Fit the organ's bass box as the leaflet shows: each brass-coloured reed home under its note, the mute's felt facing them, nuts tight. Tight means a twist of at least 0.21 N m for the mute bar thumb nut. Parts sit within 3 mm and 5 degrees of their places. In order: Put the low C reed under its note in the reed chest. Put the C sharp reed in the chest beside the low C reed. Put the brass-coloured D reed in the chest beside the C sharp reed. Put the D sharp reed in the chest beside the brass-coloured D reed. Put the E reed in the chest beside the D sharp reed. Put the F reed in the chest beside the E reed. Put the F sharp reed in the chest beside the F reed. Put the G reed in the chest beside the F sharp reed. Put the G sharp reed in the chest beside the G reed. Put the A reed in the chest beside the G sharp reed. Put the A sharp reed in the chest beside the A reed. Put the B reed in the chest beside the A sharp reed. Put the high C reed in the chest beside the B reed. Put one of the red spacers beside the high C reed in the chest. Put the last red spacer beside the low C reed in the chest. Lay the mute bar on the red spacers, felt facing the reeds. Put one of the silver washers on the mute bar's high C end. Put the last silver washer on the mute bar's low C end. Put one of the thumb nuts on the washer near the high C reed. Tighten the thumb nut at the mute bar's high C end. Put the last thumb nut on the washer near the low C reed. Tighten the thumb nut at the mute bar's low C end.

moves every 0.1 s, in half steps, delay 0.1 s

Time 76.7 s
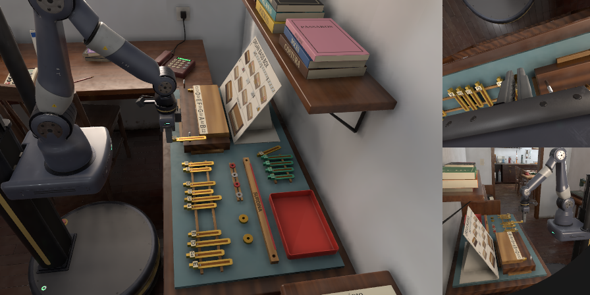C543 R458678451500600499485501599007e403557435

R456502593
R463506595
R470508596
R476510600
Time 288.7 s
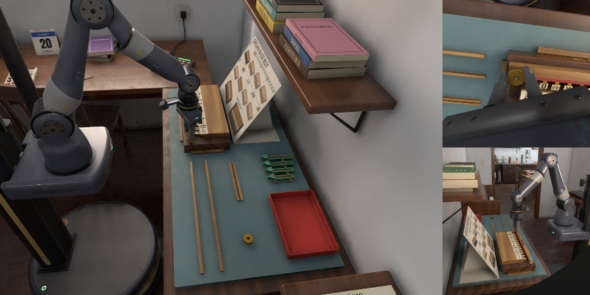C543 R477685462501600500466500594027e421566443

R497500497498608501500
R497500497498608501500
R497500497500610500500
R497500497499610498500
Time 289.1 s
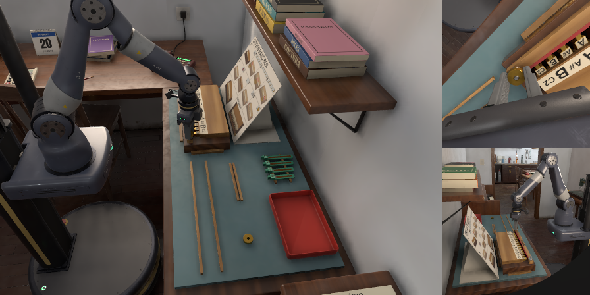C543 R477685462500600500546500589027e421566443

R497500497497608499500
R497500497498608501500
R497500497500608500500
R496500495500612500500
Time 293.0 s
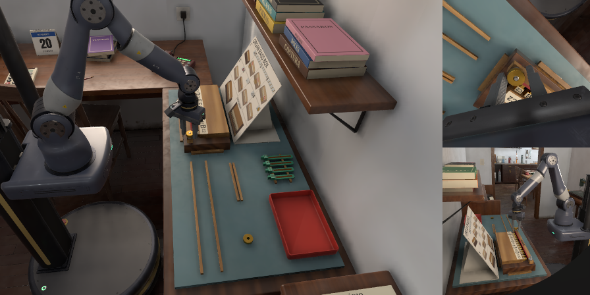C543 R477686462500600500401500513036e421566443

R499498498501392502500
R500498500500392500500
R499500498500392500500
R497500499501390502500
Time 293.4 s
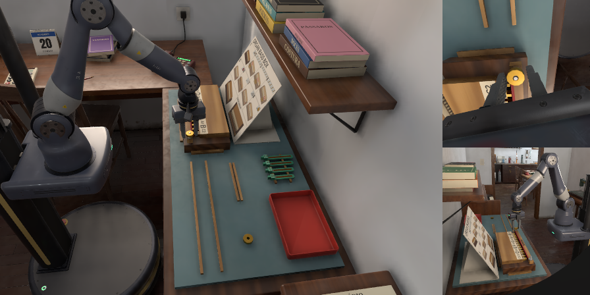C543 R477685462500600500417500445036e422566443

R499498498501392502500
R499498498502392499500
R499498498502392499500
R497500499501404502489
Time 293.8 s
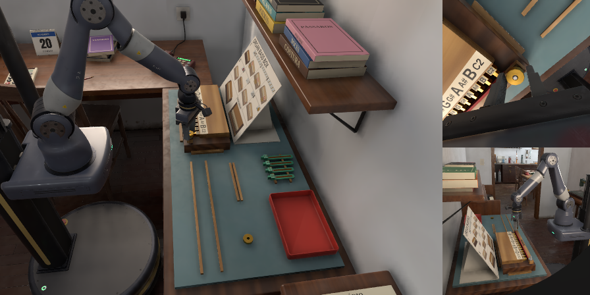C543 R477685462500600500484500401036e421566443

hold
R499500498500508500500
R499500498499558498500
R499500498499592498500
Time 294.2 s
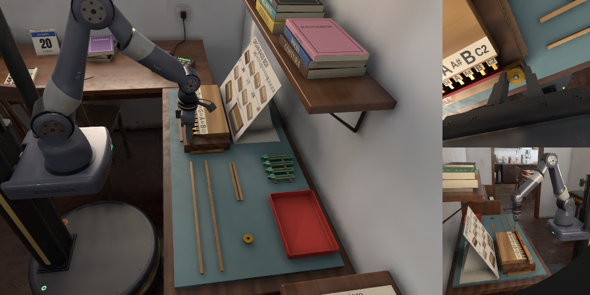C543 R477685462500600500486500401029e422566443

R498500496500606500494
R498500496500608500500
R498500496499610498500
R498500496497610499500
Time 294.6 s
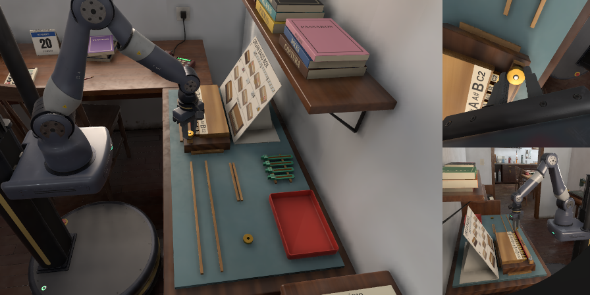C543 R477685463501600501419501441027e421566443

R497498497498608501500
R497498497500608500500
R496500495500608500500
R496500495500610500500
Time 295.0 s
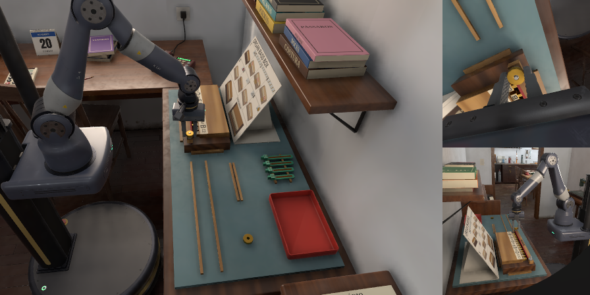C543 R477686463501600500402500519027e422566443

R496500495500608500500
R496500495498608501500
R496500495498610501500
R496500495498610501500
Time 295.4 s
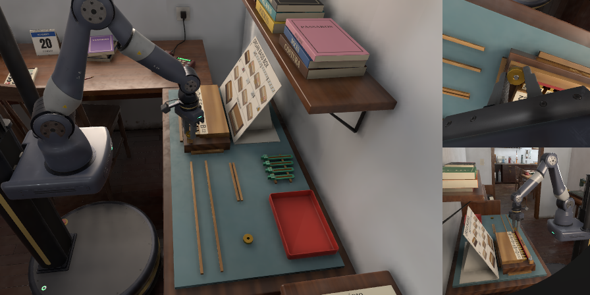C543 R477686463500600500448500585027e422566443

R496500495497608499500
R494500496497604499500
R494500496498576501500
R495500498498550501500
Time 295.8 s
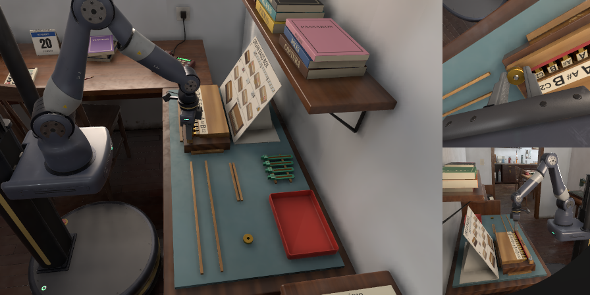C543 R477686462501600500521500598027e422566443

R495500498500540500500
R495500498500536500500
R495500498501536502500
R495500498501540502500
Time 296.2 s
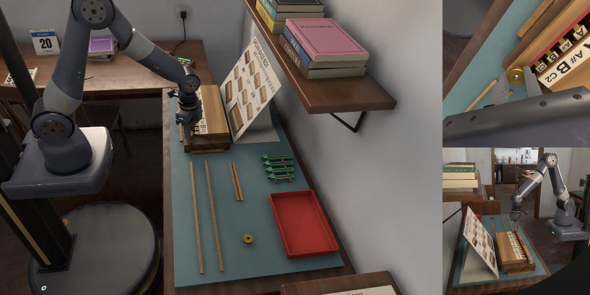C543 R477686462500600500548500588027e422566443

R495500498498566501500
R495500498498594501500
R495500498500606500500
R495500498500606500500
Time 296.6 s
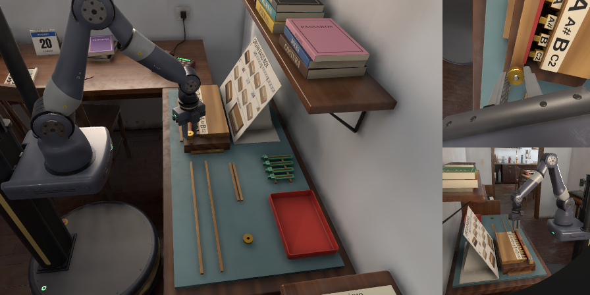C543 R477686462500600500589500545027e422566443

R495500498500606500500
R495500498500610500500
R495500498500610500500
R497500497497608499500
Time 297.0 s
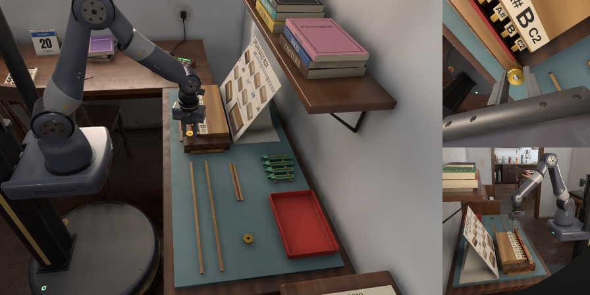C543 R477686462500600500594500466027e422566443

R499498498500486500500
hold
hold
hold
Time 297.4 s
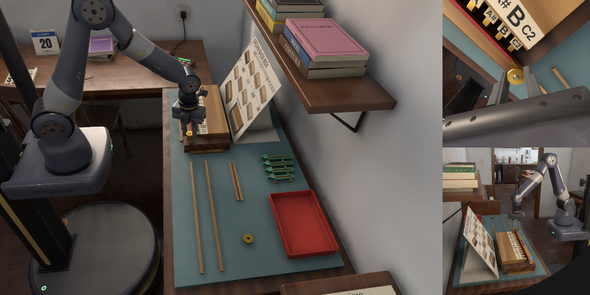C543 R477686462500600500596500472027e422566443

hold
R497498499500510500492
R497498499500518500500
R497498499500520500500
R499498498500516500500
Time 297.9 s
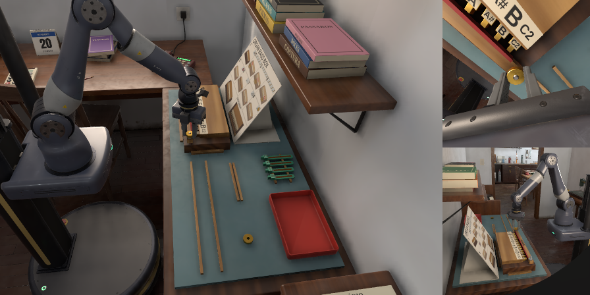C543 R477686462500600500593500464027e422566443

R499498498500516500500
R499498498500514500500
R500498500500510500500
hold
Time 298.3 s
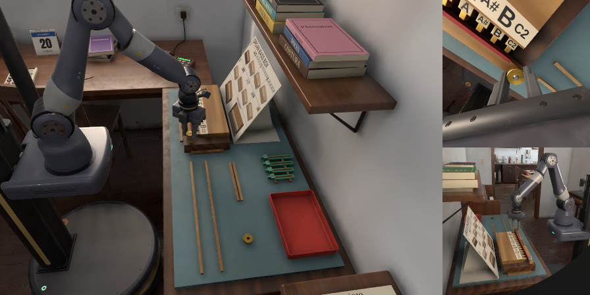C543 R477686462500600500589500455027e422566443

hold
R499498498500510500500
R499498498500516500500
hold
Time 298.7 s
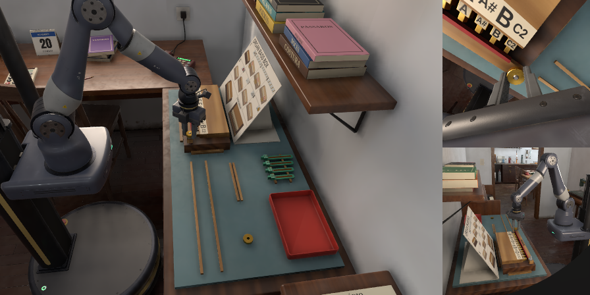C543 R477686462500600500587500450027e422566443

hold
R500498500500504500510
R500498500500504500509
hold
